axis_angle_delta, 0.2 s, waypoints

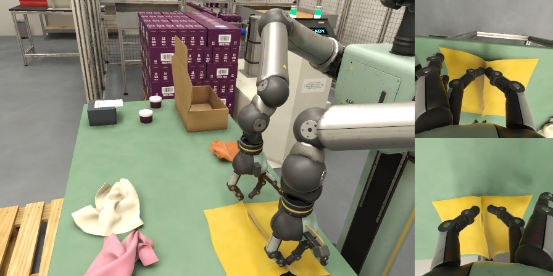R 528 83 46, -3 1 -100, -100 2 3, 13, tips 0 -17 144, 23 97 134, 0 14 146, -23 97 134. L 527 311 50, -4 1 -100, 100 -1 -4, 0, tips 0 10 145, 23 -78 145, 0 -6 146, -23 -77 145. Base. Camera 836 689 587, -26 -84 -48, -96 27 4

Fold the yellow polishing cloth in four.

right position: 0.1 0.1 -0.4; rotation: 0.02 -1.00 -0.01 0.6; gripper: 2.9; thumb: 0.0 -0.7 0.0; index: 0.0 0.5 -0.4; middle: 0.0 0.8 0.0; ring: 0.0 0.6 -0.4
left position: 0.0 0.0 0.0; thumb: 0.0 -2.7 -1.6; index: 0.0 -0.1 0.0; middle: 0.0 3.9 -2.8; ring: 0.0 0.0 0.0
base: 0.0 0.0 0.0
